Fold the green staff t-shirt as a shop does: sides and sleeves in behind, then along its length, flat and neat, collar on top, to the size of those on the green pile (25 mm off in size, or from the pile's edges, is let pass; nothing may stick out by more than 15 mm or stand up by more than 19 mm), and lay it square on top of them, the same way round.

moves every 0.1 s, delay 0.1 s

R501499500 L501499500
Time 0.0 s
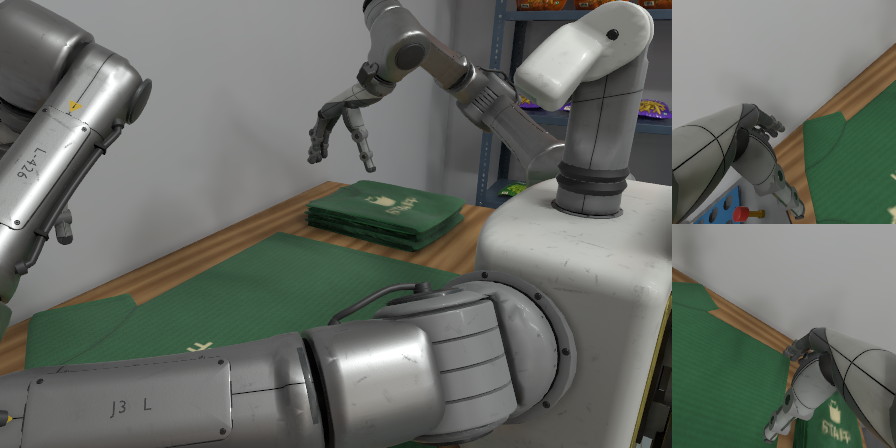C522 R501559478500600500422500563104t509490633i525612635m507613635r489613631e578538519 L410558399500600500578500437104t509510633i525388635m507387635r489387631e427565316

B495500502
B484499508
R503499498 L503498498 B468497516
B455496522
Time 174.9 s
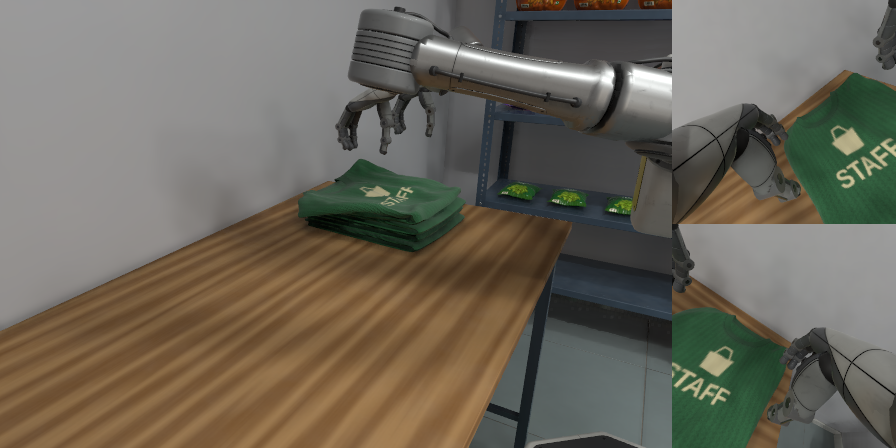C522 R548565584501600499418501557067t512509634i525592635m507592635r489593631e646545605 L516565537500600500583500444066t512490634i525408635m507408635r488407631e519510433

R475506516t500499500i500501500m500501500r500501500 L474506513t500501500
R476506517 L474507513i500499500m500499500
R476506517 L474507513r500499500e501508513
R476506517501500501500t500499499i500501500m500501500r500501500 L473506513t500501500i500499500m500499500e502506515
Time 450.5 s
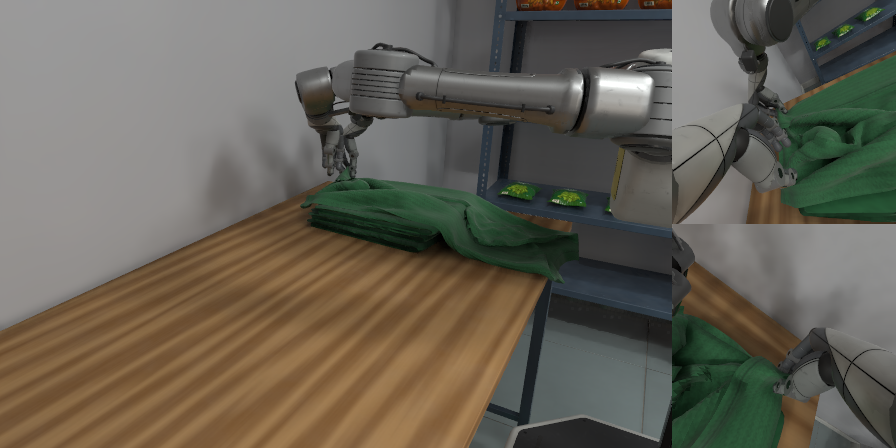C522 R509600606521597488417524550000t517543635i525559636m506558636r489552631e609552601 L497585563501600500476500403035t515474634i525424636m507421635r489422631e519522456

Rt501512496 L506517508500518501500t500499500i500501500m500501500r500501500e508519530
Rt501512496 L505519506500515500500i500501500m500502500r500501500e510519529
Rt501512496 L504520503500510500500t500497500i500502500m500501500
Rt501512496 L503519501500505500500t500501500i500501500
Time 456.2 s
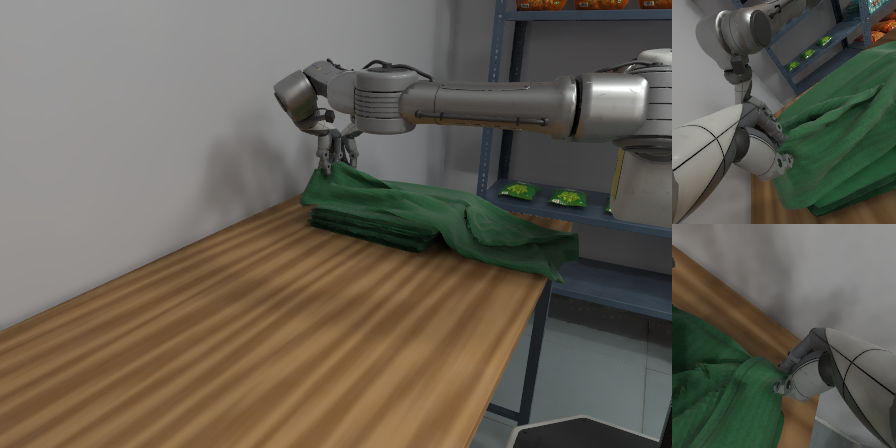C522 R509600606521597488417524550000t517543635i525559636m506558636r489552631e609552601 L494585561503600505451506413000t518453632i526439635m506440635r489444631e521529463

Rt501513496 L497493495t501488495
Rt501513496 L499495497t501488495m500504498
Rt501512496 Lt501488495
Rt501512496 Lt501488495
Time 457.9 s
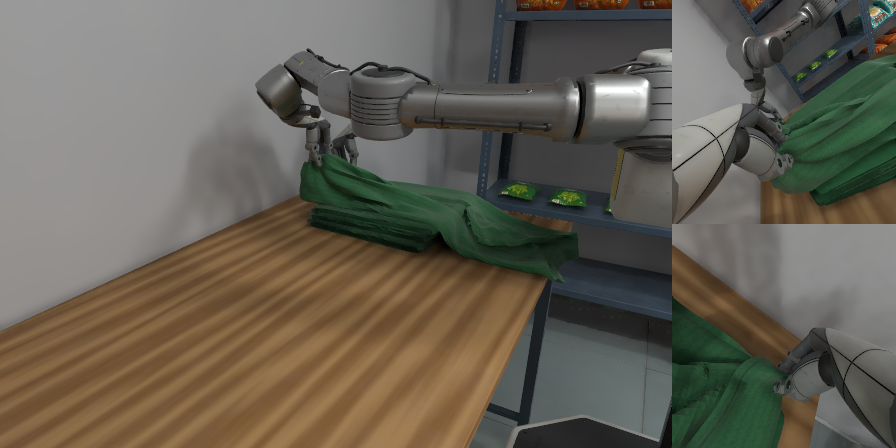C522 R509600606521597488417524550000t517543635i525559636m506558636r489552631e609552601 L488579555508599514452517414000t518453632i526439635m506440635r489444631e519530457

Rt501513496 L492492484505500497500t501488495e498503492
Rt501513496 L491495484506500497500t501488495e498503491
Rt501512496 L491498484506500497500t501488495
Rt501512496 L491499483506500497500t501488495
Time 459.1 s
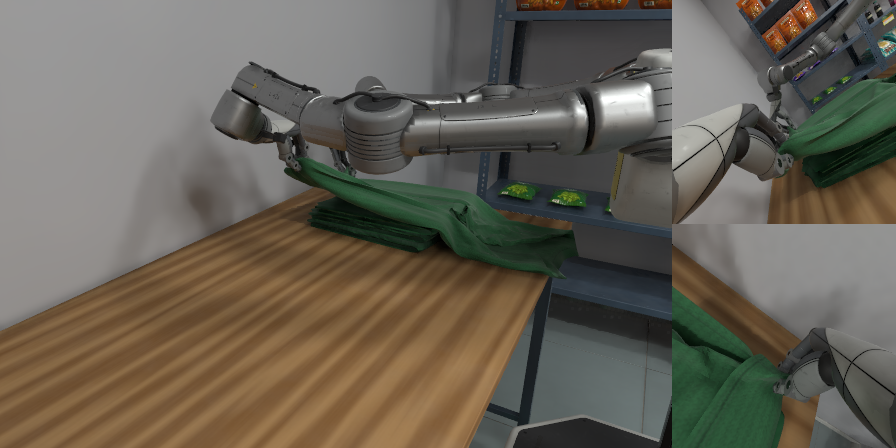C522 R509600606521597488417524550000t517543635i525559636m506558636r489552631e609552601 L477577536521590539456544422000t518453632i526439635m506440635r489444631e517538441

Rt501512496 L498499494502500499500t501488495
Rt501512496 Lt501488495
Rt501512496 Lt501488495i497511496
Rt501512496 Lt501488495
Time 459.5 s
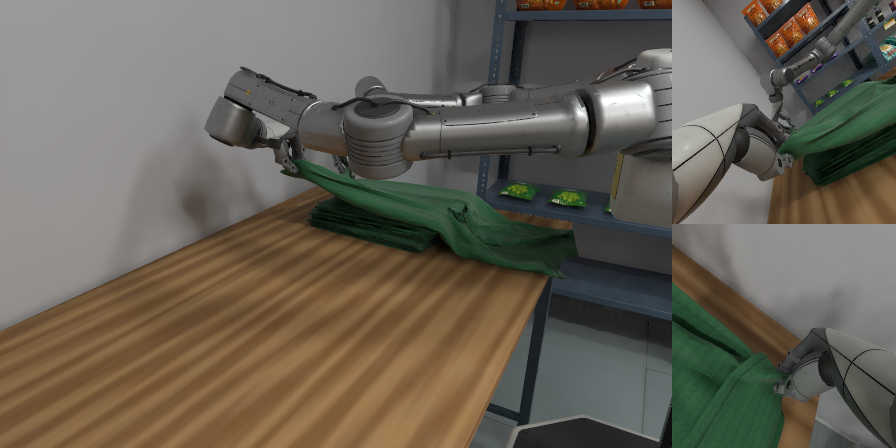C522 R509600606521597488417524550000t517543635i525559636m506558636r489552631e609552601 L475577534523588541457547423000t518453632i526439635m506440635r489444631e517540440

Rt501513496 Lt501488495
Rt501513496 Lt501488495
Rt501512496 Lt501488495
Rt501512496 L503498500t501488495
Rt501512496 Lt501488495
Rt501512496 Lt501488495
Rt501512496 Lt501488495
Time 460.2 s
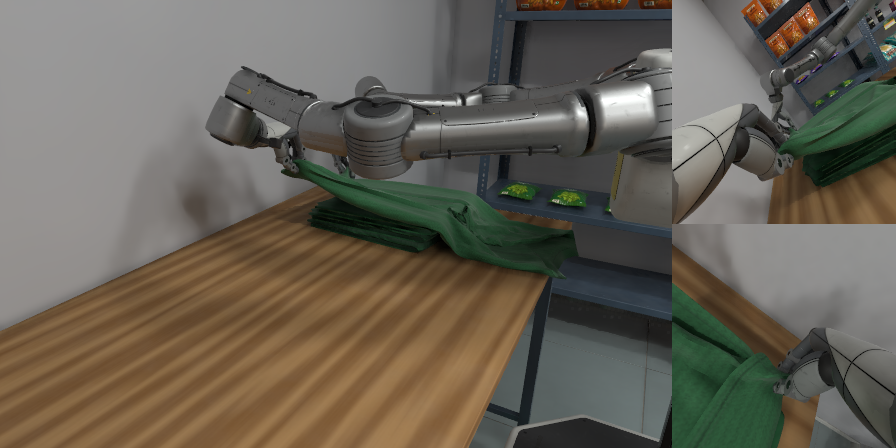C522 R509600606521597488417524550000t517543635i525559636m506558636r489552631e609552601 L476577534523588541457547423000t518453632i525439635m506440634r489444631e517540440

Rt501512496 Lt501488495
Rt501512496 L502499500t501488495
Rt501512496 L502500502499500501500t501488495
Rt501512496 L503501504498499502500t501488495
Rt501512496 L505502508497498504500t501488495e499496507
Rt501512496 L506504511496498505500t501488495e500494507
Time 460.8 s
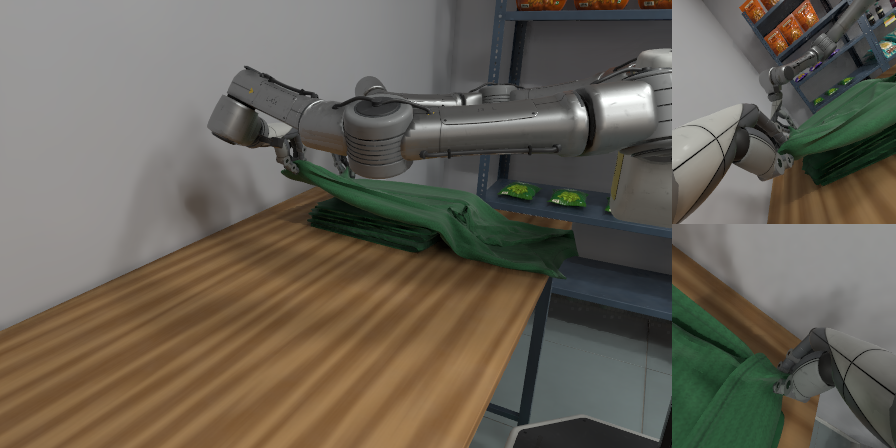C522 R509600606521597488417524550000t517543635i525559636m506558636r489552631e609552601 L476578535521589540457545422000t518453632i525439635m506440634r489444631e517539440

Rt501512496 L506504514495497507500t501488495
Rt501512496 L506504516494497508500t501488495
Rt501512496 L507502517493497508500t501488495
Rt501512496 L507500518493497508500t501488495
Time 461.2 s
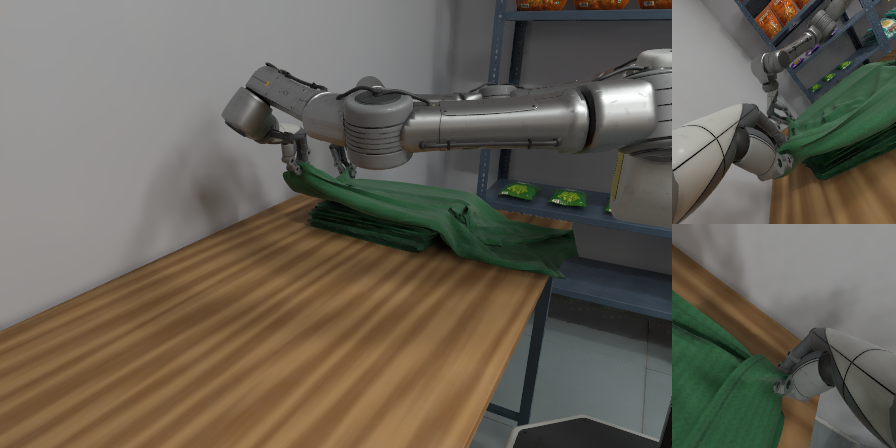C522 R509600606521597488417524550000t517543635i525559636m506558636r489552631e609552601 L477580541511594533456534417000t518453632i525439635m506440634r489444631e517537441

Rt501512496 L507499519493496508500t501488495
Rt501512496 L507499519494496509500t501488495
Rt501512496 L507499519494497509500t501488495
Rt501513496 L507499518493497508500t501488495
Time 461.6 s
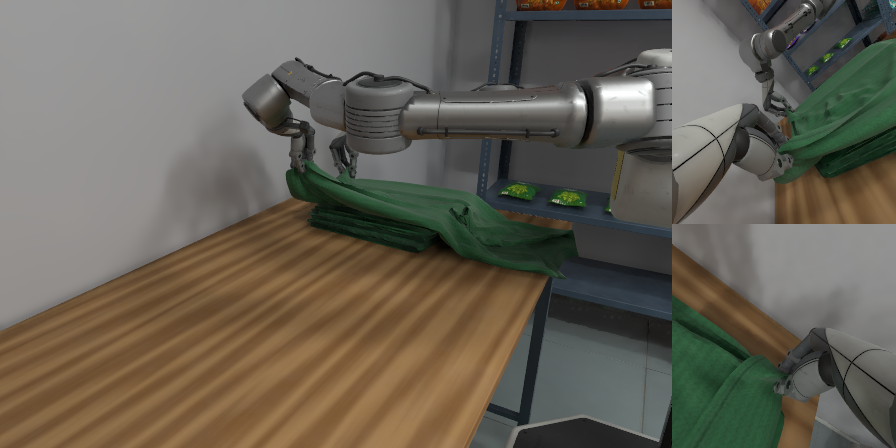C522 R509600606521597488417524550000t517543635i525559636m506558636r489552631e609552601 L479581549498597523457521412000t518453632i525439635m506441634r489444631e517532444

Rt501512496e497499497 L507499518494496508500t501488495e503487519
Rt501512496 L507500518494496508500t501488495e504487519
Rt501512496 L508501517494496508500t501488495e504489520
Rt501513496 L509502517495496508500t501488495
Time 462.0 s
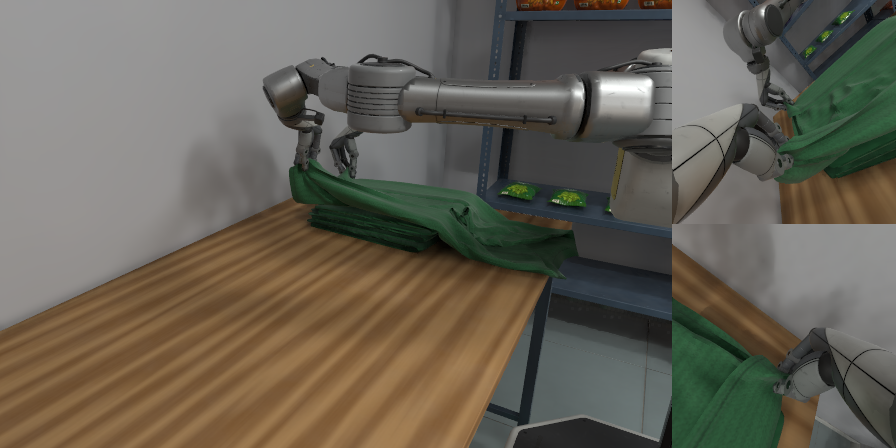C522 R509600606521597488417524550000t517543635i525559636m506558636r489552631e609551601 L481581556487598514461507408000t518454632i525439635m506441634r489444631e518527450

R501499499t501512496 L509503518495495508500t501488495
Rt501512496 L508505517495495507500t501488495
Rt501512496 L509506516496495506500t501488495
Rt501512496 L508506515496496506500t501488495
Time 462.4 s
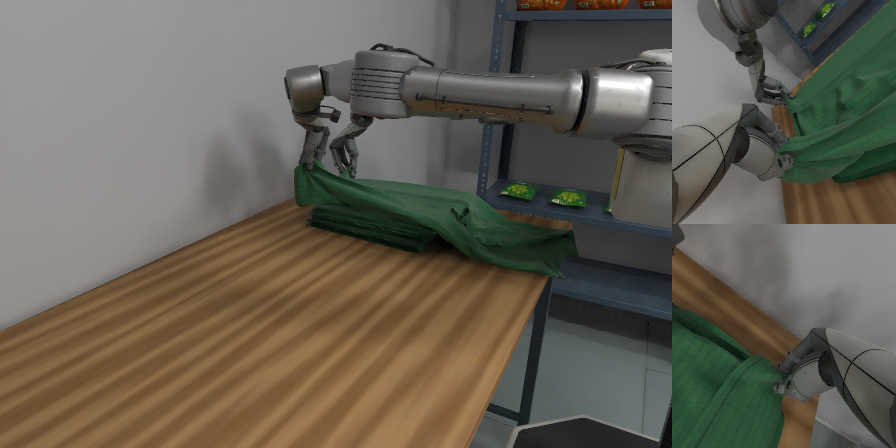C522 R509600606521597488417524550000t517543635i525559636m506558636r489552631e609551601 L483583563477597505467496406000t518454632i525439635m506441634r489444631e520523457

Rt501512496 L508508514497496505500t501488495
Rt501512496 L507509513498497504500t501488495
Rt501512496 L507510512498497503500t501488495
Rt501512496 L506511510498497503500t501488495e506504519
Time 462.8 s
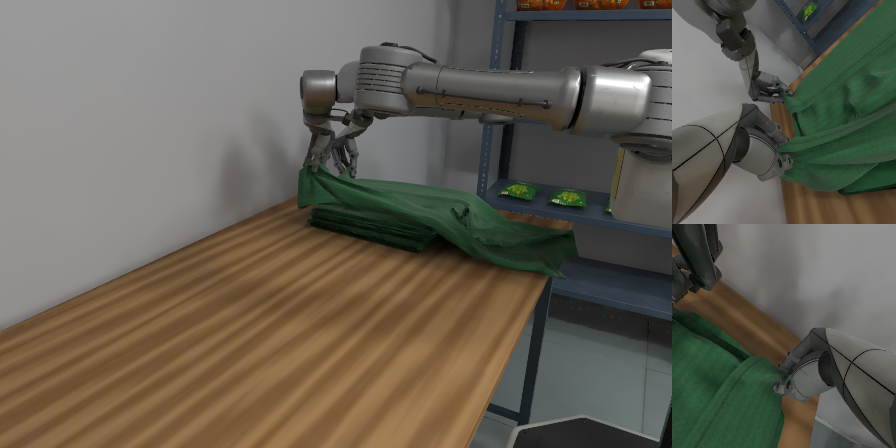C522 R509600606521597488417524550000t517543635i525559636m506558636r489552631e609551601 L486587569471596499472490404000t518454632i525439635m506441634r489444631e522522464

Rt501512496 L506512509t501488495e506503517
Rt501513496 L505511507499499502500t501488495e506505514
Rt501513496 L504508505t501488495e504510512
Rt501512496 L503505503500499501500t501488495e503507508
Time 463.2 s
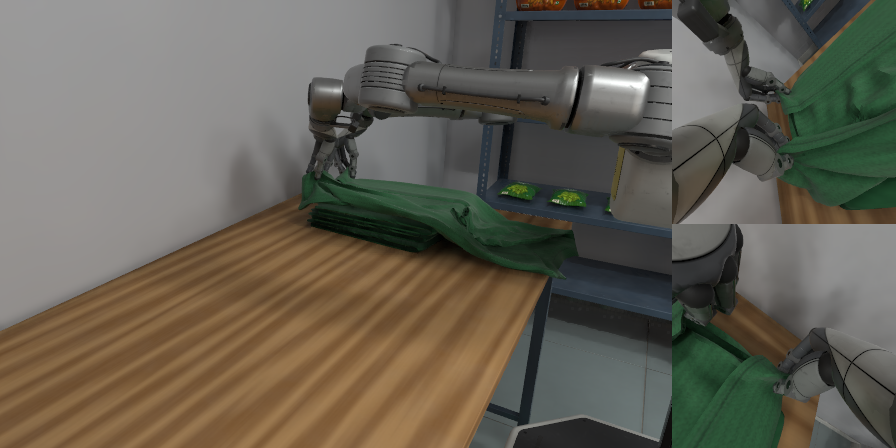C522 R509600606521597488417524550000t517543635i525559636m506558636r489552631e609551601 L487592573468595496475487404000t518454632i525439635m506441634r489444631e524522470

Rt501512496 L502502501t501488495e502506506
Rt501512496 Lt501488495e502505503
Rt501512496 Lt501488495
Rt501512496 Lt501488495
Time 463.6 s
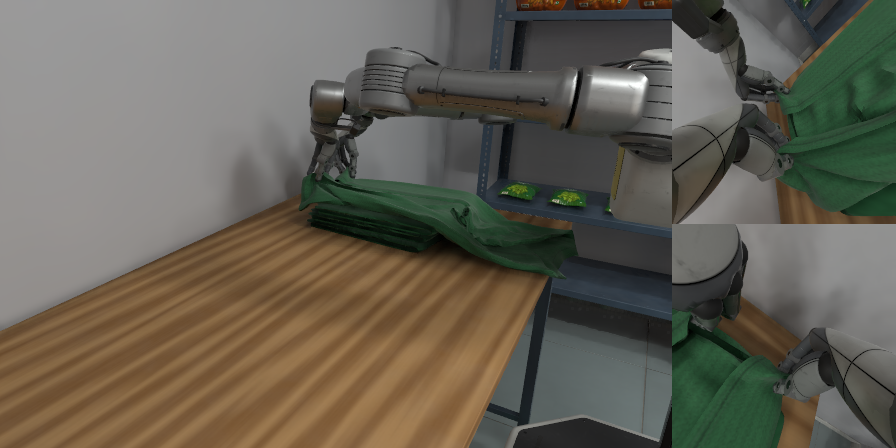C522 R509600606521597488417524550000t517543635i525559636m506558636r489552631e609551601 L488593574468595496476487404000t518454632i525439635m506441634r489444631e524524471

Rt501512496 Lt501488495
Rt501512496 Lt501488495
Rt501512496 Lt501488495
Rt501512496 L500499498t501488495
Rt501512496 Lt501488495
Rt501512496 Lt501488495
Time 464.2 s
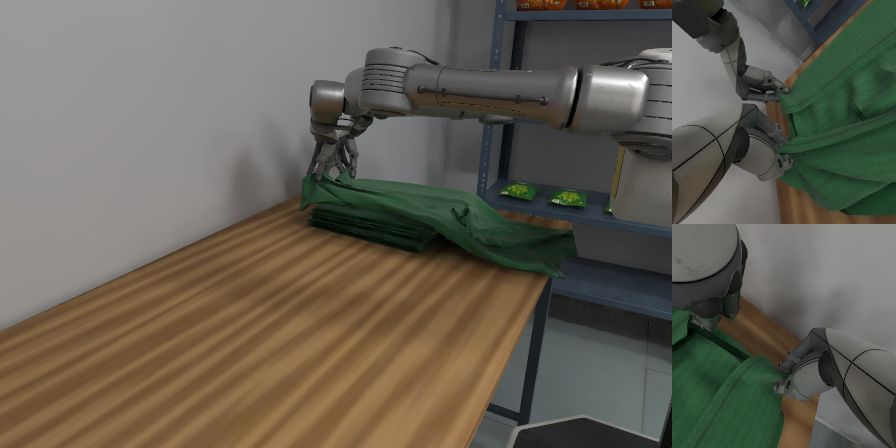C522 R509600606521597488417524550000t517543635i525559636m506558636r489552631e609551601 L487593573468595496476487404000t518454632i525439635m506441634r489444631e524524471

Rt501512496 Lt501488495
Rt501512496 Lt501488495
Rt501512496 L502501499t501488495
Rt501512496 L503504498t501488495
Rt501512496 L504507498t501488495
Rt501512496 L504507498t501488495
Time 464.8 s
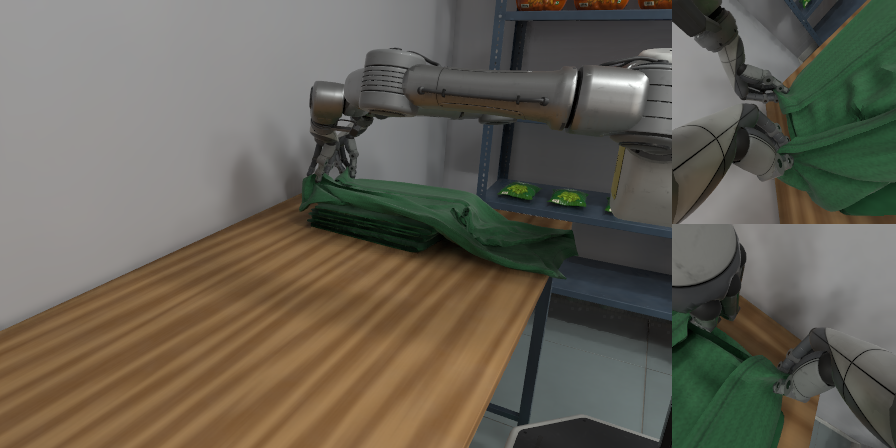C522 R509600606521597488417524550000t517543635i525559636m506558636r489552631e609551601 L488594573468595496476487404000t518454632i525439635m506441634r489444631e524524470

Rt501512496 L504507498t501488495
Rt501512496 L504507497t501488495
Rt501512496 L504507497t501488495
Rt501512496 L504507497t501488495
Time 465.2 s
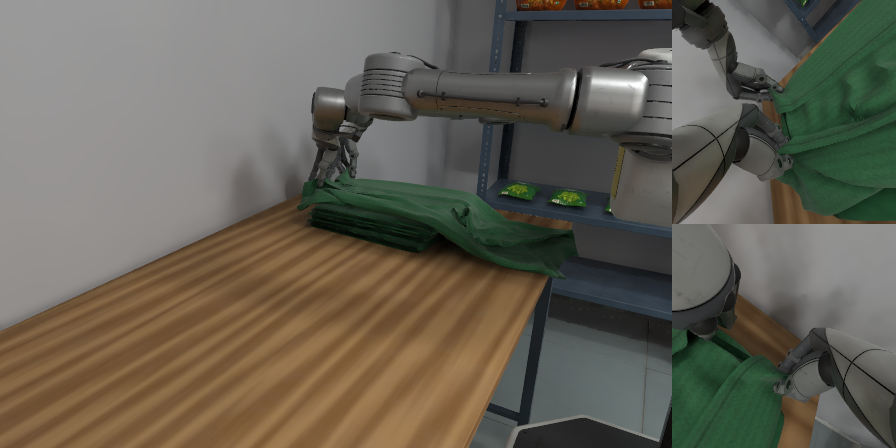C522 R509600606521597488417524550000t517543635i525559636m506558636r489552631e609551601 L489598573468595496476487404000t518454632i525439635m506441634r489444631e524526470

Rt501512496 L503506498t501488495
Rt501512496 Lt501488495
Rt501512496 Lt501489496i498509497m500503499
Rt501513496 Lt500496499i499505498m500501500r500498500
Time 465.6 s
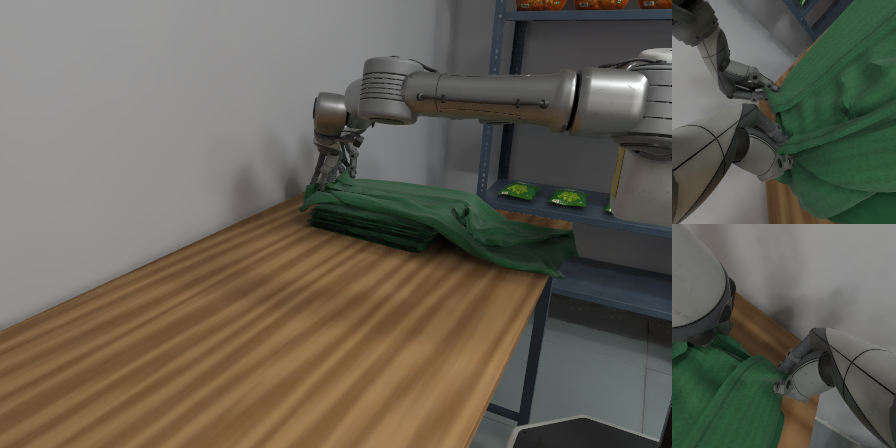C522 R509600606521597488417524550000t517543635i525559636m506558636r489552631e609551601 L490600573468595496476487404000t518454632i525439635m506441634r489444631e523527469

Rt501513496 Lt499506501i500499500m500496501r500493500
Rt501512496 Lt498509502i500496500m500495501r500492500
Rt501512496 Lt498510502m500495501r500494500
Rt501512496 Lt499506501m500498500
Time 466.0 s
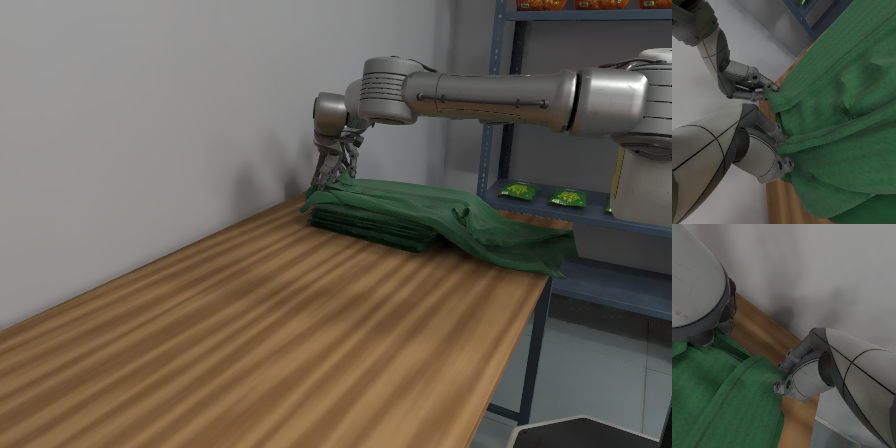C522 R509600606521597488417524550000t517543635i525559636m506558636r489552631e609551601 L490600573468595496476487404007t517460634i524438635m506437635r489437631e523527469

Rt501512496 L502499498t499503500i501496500m500498500r500497500
Rt501512496 Lt500502500i501495500m500498500r500497500
Rt501512496 Lm500498500
Rt501512496 Li500496501
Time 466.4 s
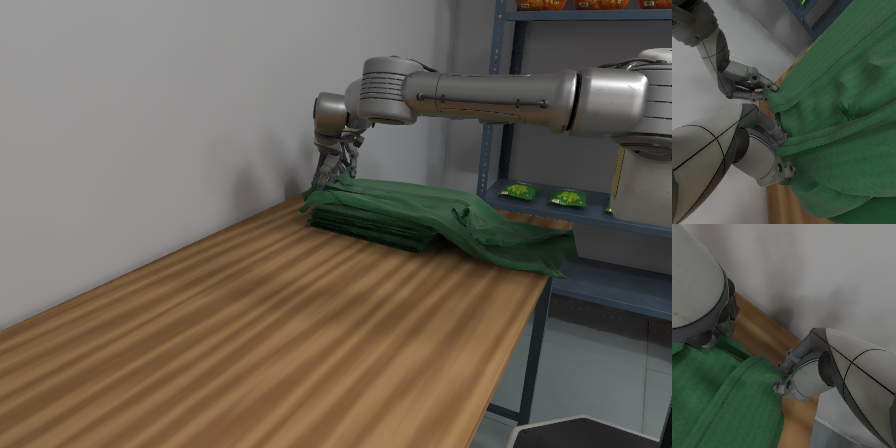C522 R509600606521597488417524550000t517543635i525559636m506558636r489552631e609551601 L490600572468595496476487404014t516465634i525434635m506434635r489433631e523527469

Rt501512496 Lt499503500i500494501m500497500r500497500
Rt501512496 Li500494501m500497500
Rt501512496 L501497499501500499500t499503500i500494501m500497500r500497500
Rt501512496 L501495498502500498500t499504500i500493501m500496500r500496500
Rt501512496 L501492496503499498500i500496500m500497500r500497500
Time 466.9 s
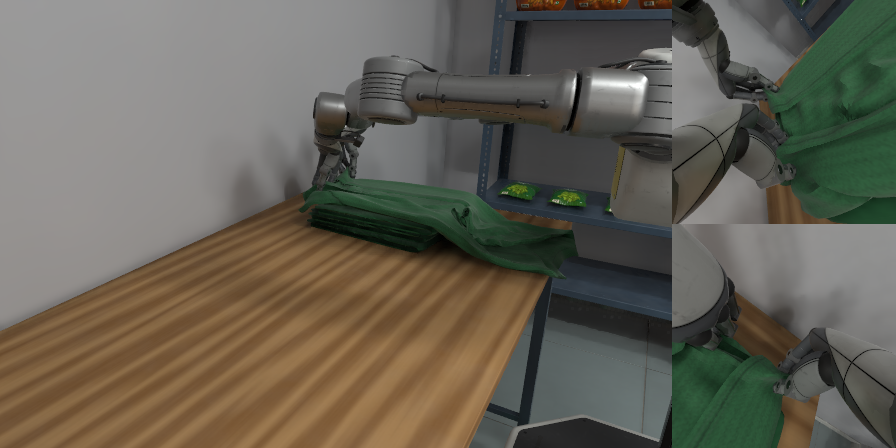C522 R509600606521597488417524550000t517543635i525559636m506558636r489552631e609551601 L490600572468595496476488404022t516468634i525429636m506431635r489430631e523527469

Rt501512496 L501489495503499498500t499505500m500496500r500496500
Rt501512496 L500487495503499497500t500502500i500501500m500498500r500498500
Rt501513496 L501487496503499497500t499504500i500498500m500496500r500496500
Rt501512496 L500488495502498497500t500502500i500499500m500498500r500498500
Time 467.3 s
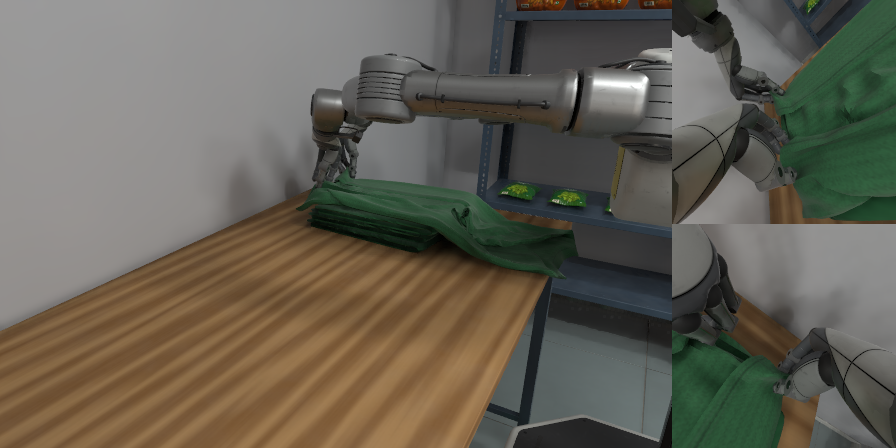C522 R509600606521597488417524550000t517543635i525559636m506558636r489552631e609551601 L490596571472596500476493403031t515472634i525425636m506426635r489426631e522526465

Rt501512496 L500487495501497497500t499505500i500496500m500495500r500495500
Rt501512496 L501486495501495496500t500502500i500499500m500499500r500499500e500493499
Rt501513496 L501486494501493495500t499504500i500496500m500496500r500496500
Rt501513496 L500485493501491495500t500501500i500499500m500499500r500499500
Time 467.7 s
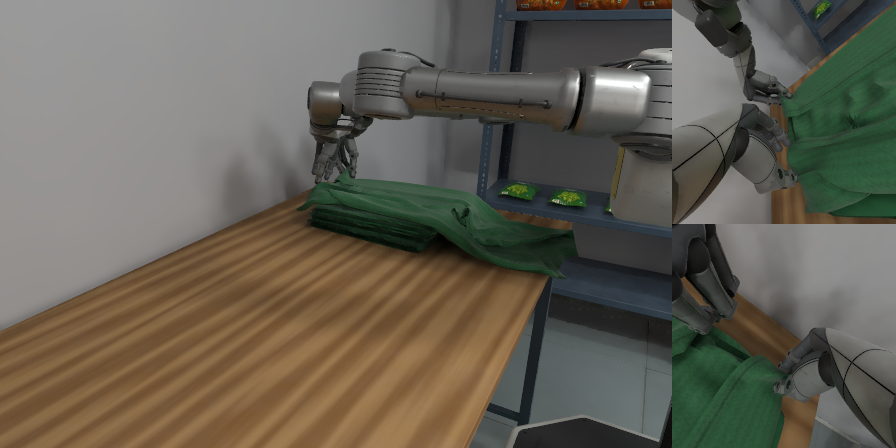C522 R509600606521597488417524550000t517543635i525559636m506558636r489552631e609551601 L490591570476597501480496402038t514476634i525422636m507422635r489421632e521523462

Rt501512496 L500484492501490495500t499504500i500496500m500495500r500496500
Rt501512496 L500483491501488494500t500502500i500499500m500499500r500499500
Rt501512496 L500483490501486494500t499504500i500496500m500496500r500496500
Rt501512496 L500482490501485494500t500501500i500499500m500499500r500499500
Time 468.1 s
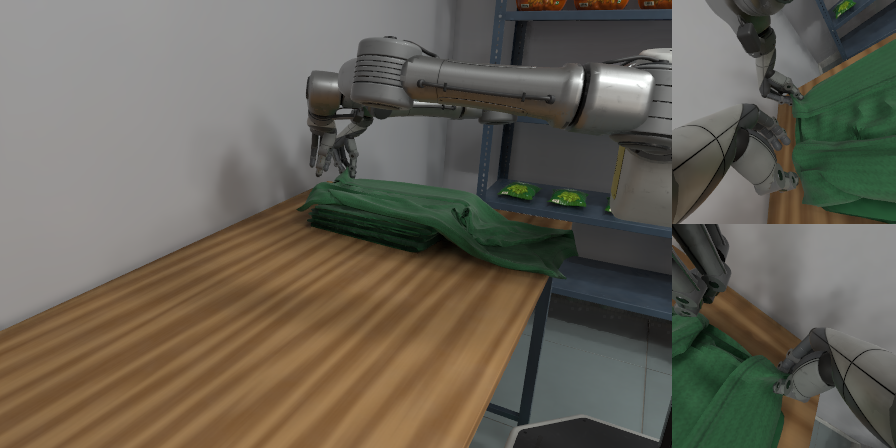C522 R509600606521597488417524550000t517543635i525559636m506558636r489552631e609551601 L490585567484599499495499400044t514479634i525419636m507418635r489418632e520519459

Rt501512496 L500481490501484493500t499504500i500496500m500496500r500496500e501486493
Rt501512496 L501482490502484493500t500502500i500499500m500499500r500499500
Rt501512496 L500482490502485494500t499505500i500496500m500496500r500496500
Rt501512496 L501486491501487495500t500501500i500499500m500499500r500499500
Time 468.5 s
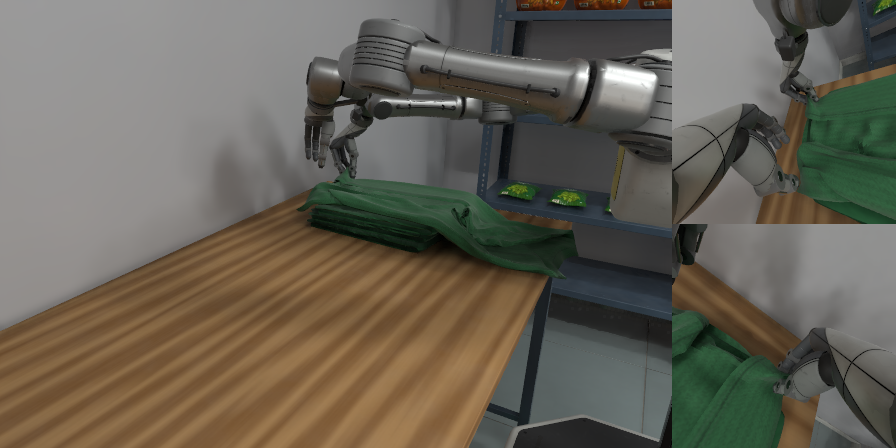C522 R509600606521597488417524550000t517543635i525559636m506558636r489552631e609551601 L490578563494600499518500402051t513483634i525416636m507415635r488415632e520512454

Rt501512496 L501489494501490496500t499504500i500496500m500496500r500495500
Rt501512496 L501493496501494497500t499506500i500493500m500494500r500493500
Rt501512496 Lt499507500i500493500m500493500r500493500
Rt501512496
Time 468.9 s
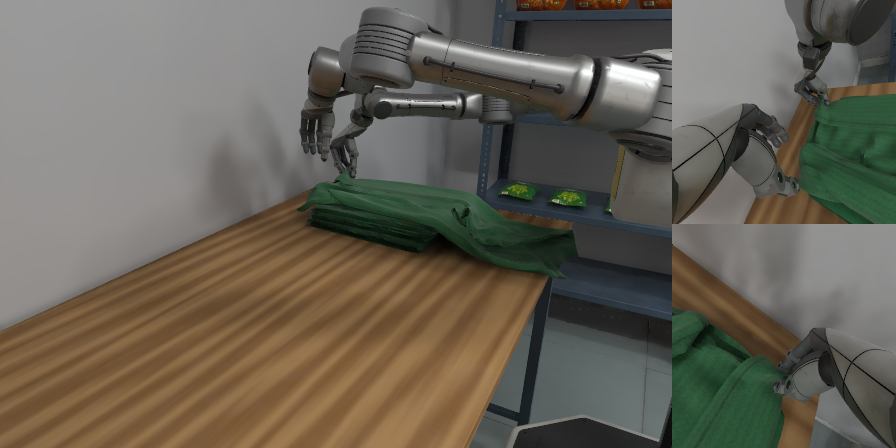C522 R509600606521597488417524550000t517543635i525559636m506558636r489552631e609551601 L490574560500600500532500405060t512487635i525411636m507411635r488410632e520509451

Rt501512496
Rt501513496
Rt501513496 L502499498500501500500i500499500m500501500
Rt501512496 L505499497500503500500t500495500i500502500m500502500
Rt501512496 L508499494500505501500t500501500i500500499m500501500r500501500
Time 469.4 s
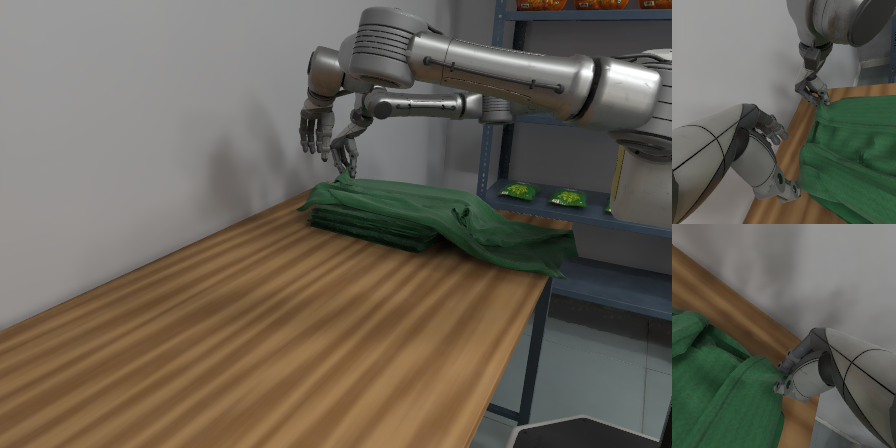C522 R509600606521597488417524550000t517543635i525559636m506558636r489552631e609551601 L490573560500600500532500405069t512492634i525407636m507407635r488406632e520509451

Rt501512496 L512499491501508501500t500498500i500502500m500502500r500502500
Rt501512496 L515499488501510500500t500498500i500504500m500504500r500505500
Rt501512496 L517499486501512500500t500498499
Rt501512496 L519499486501513500500t500498500i500504500m500505500r500505500
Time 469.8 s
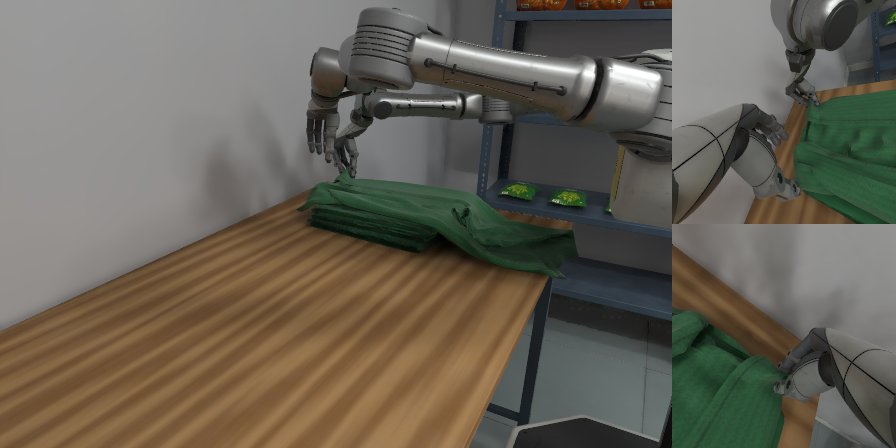C522 R509600606521597488417524550000t517543635i525559636m506558636r489552631e609551601 L494574557499600501522501402064t512489635i525409636m507410635r488409632e519510446

Rt501512496 L520499486501513499500t501497500i500503500m500503500e498503488
Rt501512496 L521499485501512499500t501496500i500505500m500504500r500505500e499500487
Rt501512496 L521499485501512500500t501496500m500503500r500503500
Rt501512496 L521499485500512500500t501496500i500505500m500505500r500505500
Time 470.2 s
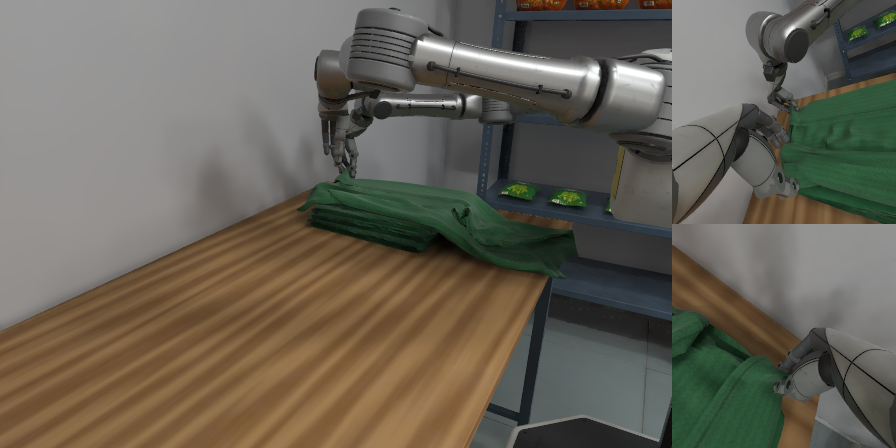C522 R509600606521597488417524550000t517543635i525559636m506558636r489552631e609551601 L502573551500600503504503400055t513486634i525414636m507414635r488414632e518509439

Rt501512496 L522499485500512499500t501496500r500503500
Rt501512496 L522499485500511499500t501496500i500505500m500505500r500505500
Rt501513496 L522500485500510499500t501496500i500503500m500503500
Rt501513496 L523500484500510500500t501496500i500504500m500504500r500505500
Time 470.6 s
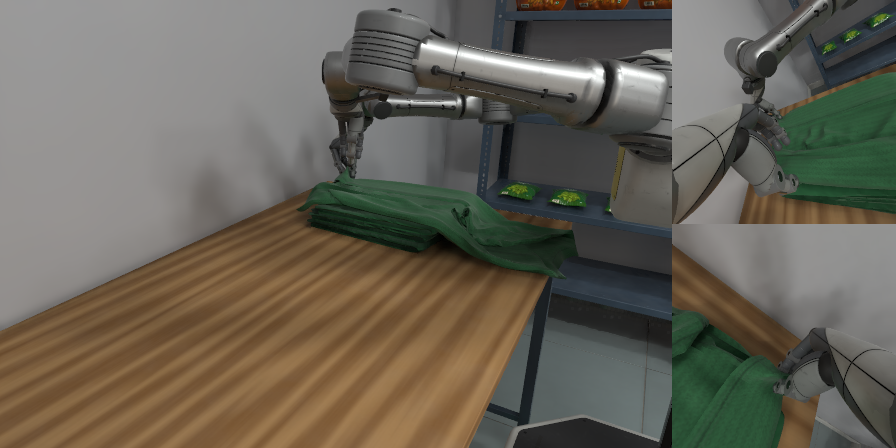C522 R509600606521597488417524550000t517543635i525559636m506558636r489552631e609551601 L510573545500600504487504401045t513481634i525420636m507420635r488419632e518510432

Rt501512496 L524500484500510500500t501496500i500503500
Rt501512496 L524503484499509499500t501495500i500505500m500505500r500504500e500501492
Rt501512496 L525505485499509499500t501496500m500503500
Rt501512496 L525506484500509499500t501496500i500505500m500505500r500504500
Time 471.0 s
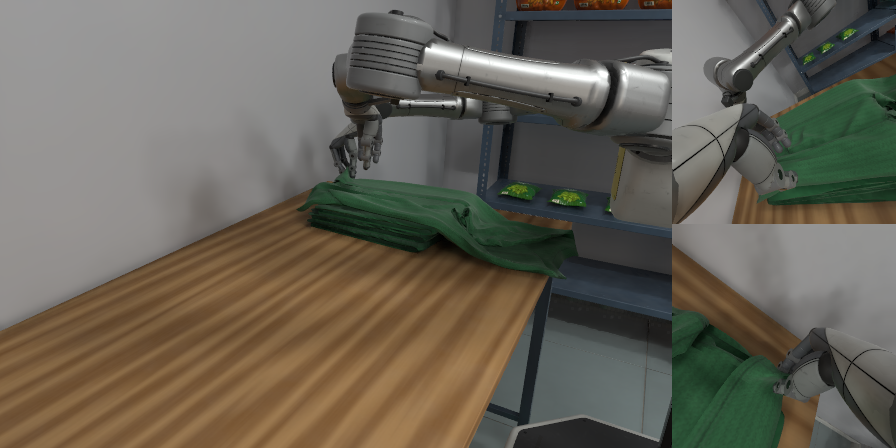C522 R509600606521597488417524550000t517543635i525559636m506558636r489552631e609551601 L520574539501600504473504404035t514476634i525425636m507424635r488424632e518511427

Rt501512496 L525507484500509500500t501496500i500503500m500503500
Rt501512496 L526508484499508500500t501496500i500504500m500505500r500505500
Rt501512496 L527509483499508500500t501496500m500503500
Rt501512496 L526510484500507499500t501496500i500504500m500504500r500504500e501502493
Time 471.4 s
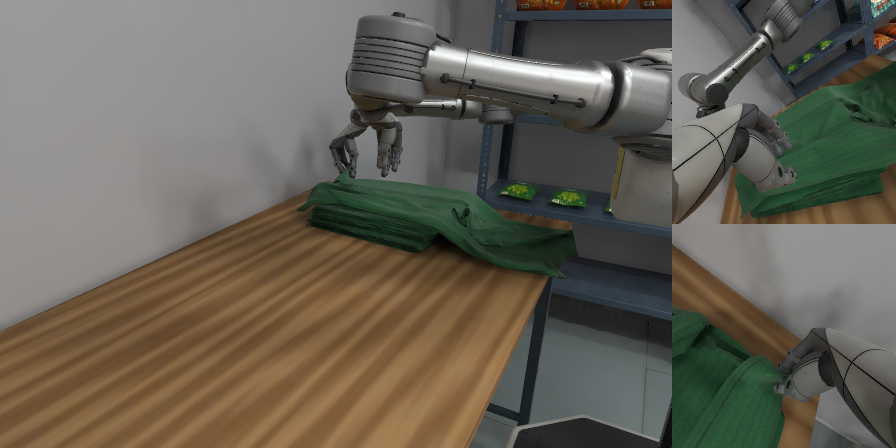C522 R509600606521597488417524550000t517543635i525559636m506558636r489552631e609551601 L530577532501600503461504408025t515471634i525430636m507430636r489429632e518512422

Rt501512496 L524509486500506499500t501496500e501501494
Rt501513496 L519507489500505499500t500498500i500501500m500501500r500502500e500504496
Rt501512496 L515505491499504500500t500495499i500504499m500502499
Rt501512496 L510503494t500499500i500501500m500501500
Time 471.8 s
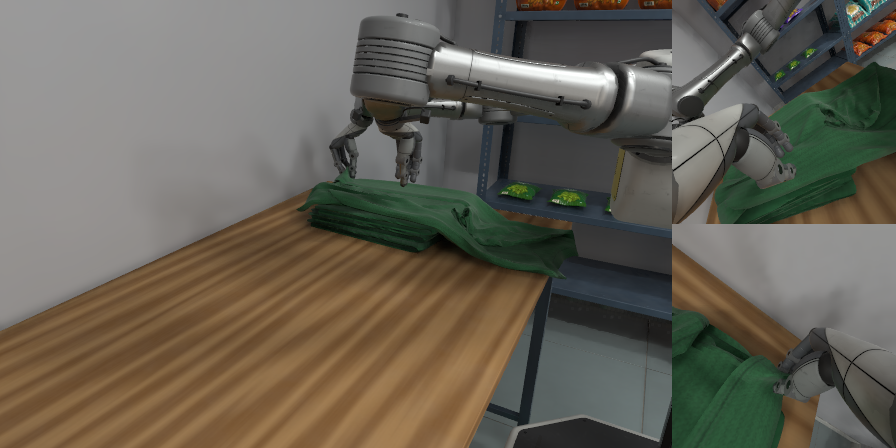C522 R509600606521597488417524550000t517543635i525559636m506558636r489552631e609551601 L539581526502600504453504412017t516467634i525433636m507433636r489433632e519512418

Rt501513496 Lt500498500i500502500m500501500
Rt501513496 Lt500493498i499504499m500502499
Rt501512496 Lt500500501i500499500m500499500
Rt501512496 Li500498500m500499500
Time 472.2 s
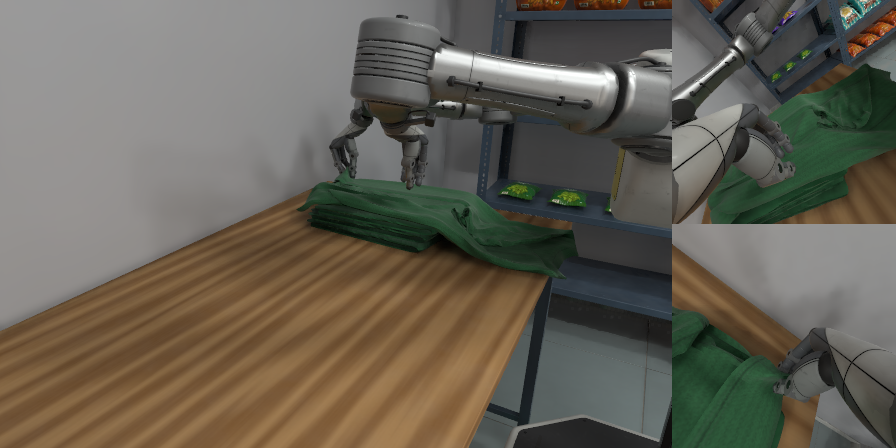C522 R509600606521597488417524550000t517543635i525559636m506558636r489552631e609551601 L541582525502600503452503413011t516463634i525436635m507435635r489433632e519513417

Rt501512496 Lt499504501
Rt501512496 Lt500501500
Rt501512496 L502500501
Rt501512496
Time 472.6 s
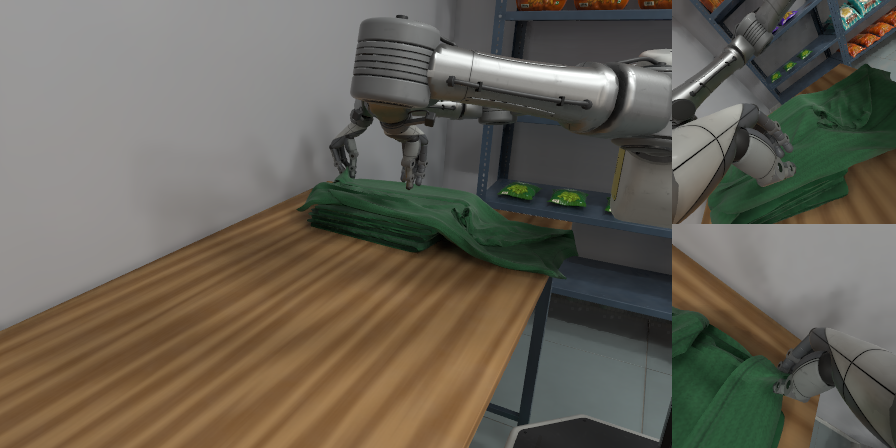C522 R509600606521597488417524550000t517543635i525559636m506558636r489552631e609551601 L541582525502600503452503413014t516465635i525434635m507434635r489433632e519513417

Rt501512496
Rt501512496 L501499500
Rt501512496
Rt501513496 Lt500499500i500501500m500501500r500501500
Rt501513496 L502502499
Rt501512496 L503505498t500498500r500502500
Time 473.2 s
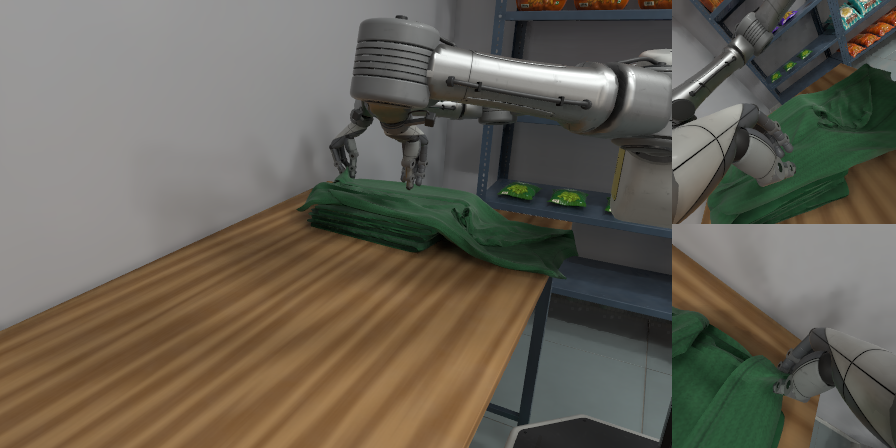C522 R509600606521597488417524550000t517543635i525559636m506558636r489552631e609551601 L542582525502600503452503413013t516464635i525435635m507434635r489434632e519513418

Rt501512496 L504508496t500497499i500501500
Rt501512496 L505511495t501492498i500503499m500501500r500503500
Rt501512496 L505515494t500499500i500502500m500503500r500502500
Rt501512496 L505517494t500499500i500501500m500501500r500502500
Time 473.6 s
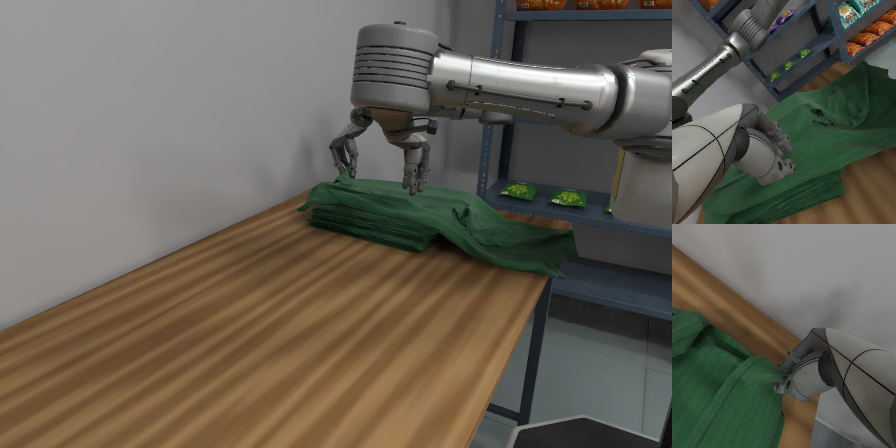C522 R509600606521597488417524550000t517543635i525559636m506558636r489552631e609551601 L543586524502600503452503413006t517459633i525437635m507435635r489437632e519514417

Rt501512496 L504517495t500494498i499504499m500502499
Rt501512496 L503517496t500501500i500501500m500501500
Rt501512496 L501518496t500497499i500502500m500501500
Rt501512496 L500518496t500492497i500504498m500503499
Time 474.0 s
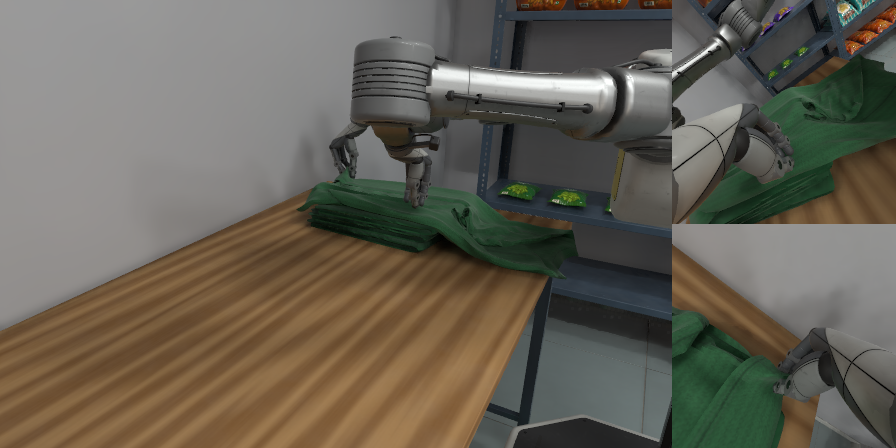C522 R509600606521597488417524550000t517543635i525559636m506558636r489552631e609551601 L544594522502600503452503413003t517458633i524439635m506438635r489438632e518519416

Rt501513496 L500516497t499503501i500499500m500500501
Rt501513496 L500514497t499502501i500500501m500500501
Rt501512496 L500510498t500497499i499503500m500501500r500505500
Rt501512496 L500507498t501490497i499507498m500504498
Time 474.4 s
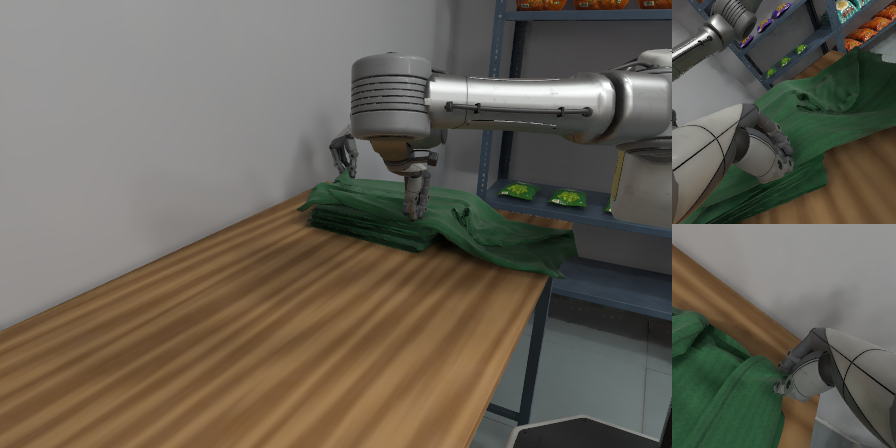C522 R509600606521597488417524550000t517543635i525559636m506558636r489552631e609551601 L543601520502600503452503413001t517457633i524440635m507438635r489438632e518523415

Rt501512496 L501504499t500494498i500504498m500503499r500505500e499500501
Rt501512496 L501503499500500500500t499500500i500502499m500501500
Rt501512496 Lt499502501i500501500
Rt501512496 Lt499503501i500500501m500499500
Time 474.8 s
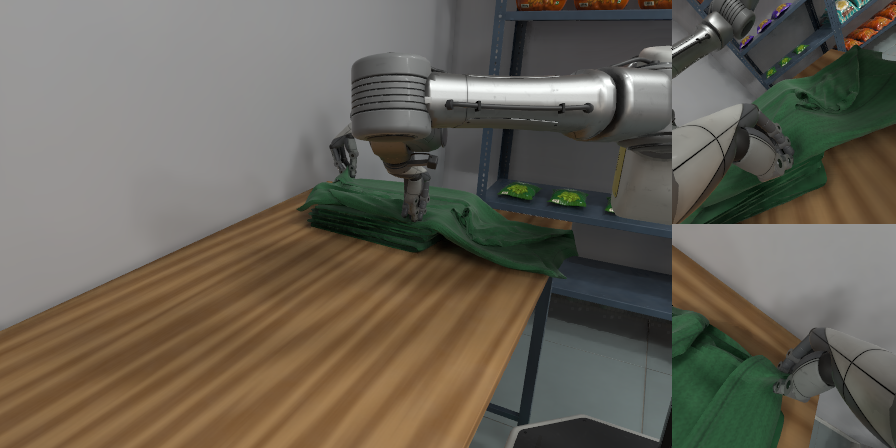C522 R509600606521597488417524550000t517543635i525559636m506558636r489552631e609551601 L543601521502600503451504413000t518453632i524442634m507441634r489444632e518523416

Rt501512496 Lt499503501i500499501m500498501
Rt501512496 L500503498t499503501
Rt501512496 Lt499503501
Rt501512496 L500500498t499503501
Rt501512496 L500495499i501498500r500501500
Rt501512496 L499489500
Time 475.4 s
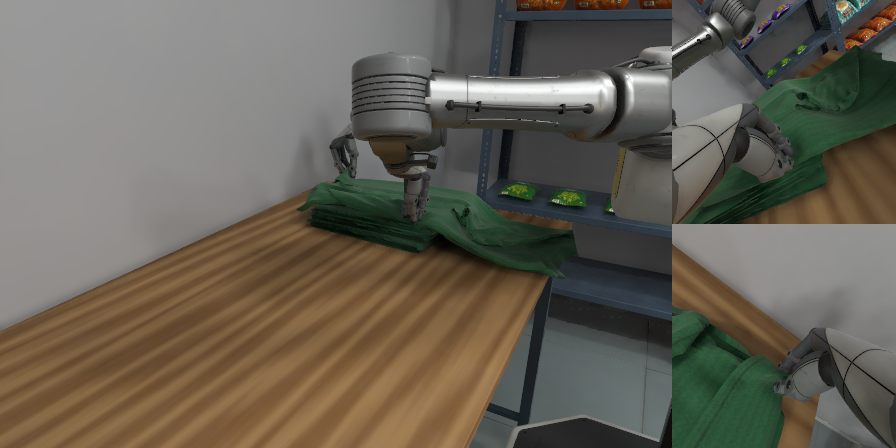C522 R509600606521597488417524550000t517543635i525559636m506558636r489552631e609551601 L543601520502600503451504413000t517457633i524442635m507440634r489444632e518523415

Rt501513496 L498484502
Rt501513496 L495485504t500501500
Rt501512496 L491490507t500503501i500498501m500499501r500493500
Rt501512496 L486495512
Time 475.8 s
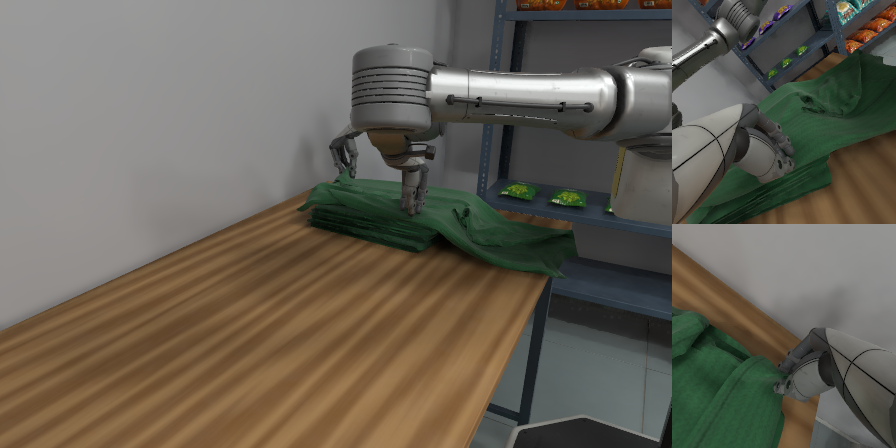C522 R509600606521597488417524550000t517543635i525559636m506558636r489552631e609551601 L541596521502600503452504413002t517458634i525440635m507439635r489445632e518520415

Rt501512496 L482497516m500499500
Rt501512496 L481497517
Rt501512496 L482498517
Rt501513496 L487500511
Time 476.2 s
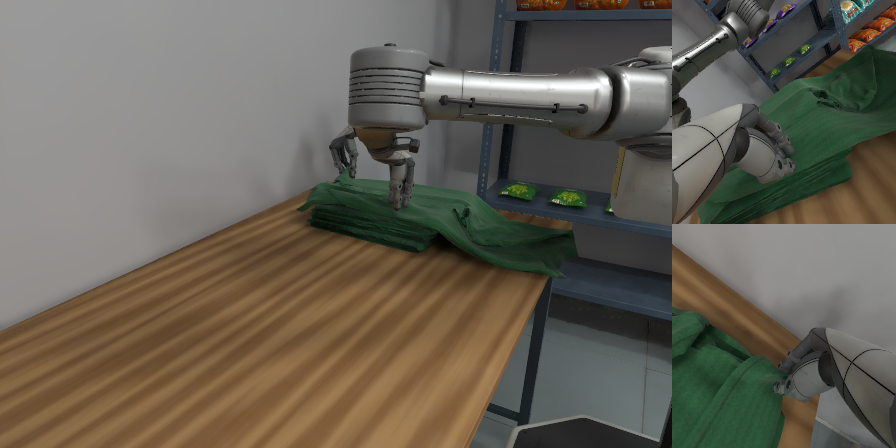C522 R509600606521597488417524550000t517543635i525559636m506558636r489552631e609551601 L534595527502600503451504413006t517461635i525438636m507438635r489438632e517521420

Rt501513496 L493503506
Rt501512496 L497509500
Rt501512496 L499515497
Rt501512496 L500516497
